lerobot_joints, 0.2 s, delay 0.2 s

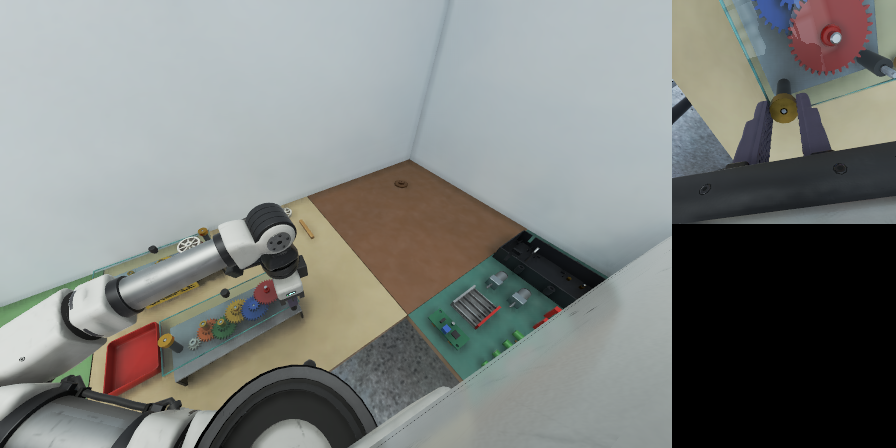R joints -62 92 79 145 80 95 8, 513 -49 109, 0 0 -100, 100 -2 0, 24. Torso joints 558. Base. Camera 243 -36 592, 64 -31 -71, -43 -90 0
{"j1.pos": -62.3, "j2.pos": 92.0, "j3.pos": 79.0, "j4.pos": 145.2, "j5.pos": 79.8, "j6.pos": 94.7, "j7.pos": 7.9, "grip.pos": 22, "t1.pos": 557.9, "forward.pos": 0.0, "left.pos": 0.0, "turn_left.pos": 0.0}

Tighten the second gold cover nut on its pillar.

{"j1.pos": -62.1, "j2.pos": 90.1, "j3.pos": 78.8, "j4.pos": 145.4, "j5.pos": 80.8, "j6.pos": 96.3, "j7.pos": 57.7, "grip.pos": 0, "t1.pos": 559.8, "forward.pos": 0.0, "left.pos": 0.1, "turn_left.pos": 0.0}
